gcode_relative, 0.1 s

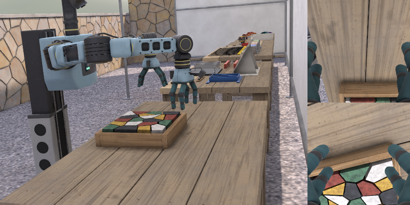R 564 -260 153, 0 0 -100, -41 -91 0, 79, tips 19 -48 131, 19 48 131, -19 48 131, -19 -48 131. L 363 220 153, 0 0 -100, 99 -16 0, 112, tips 19 66 131, 19 -66 131, -19 -66 131, -19 66 131. Base. Camera 694 -1665 464, -17 96 -21, 98 16 -7

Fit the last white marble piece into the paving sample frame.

M2
